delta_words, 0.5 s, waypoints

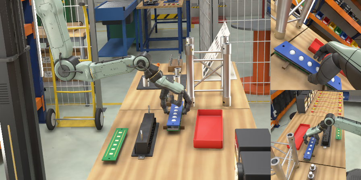R 135 681 1860, 3 100 0, 99 -3 -16, 63, tips 19 16 149, 31 98 150, 8 98 150, -13 50 71. Camera 736, -2 30 95, 100 6 0

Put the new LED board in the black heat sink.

R left 43 up 65 near 42 tipaway 0 open 6t500497500i500503500m500503500r500499508
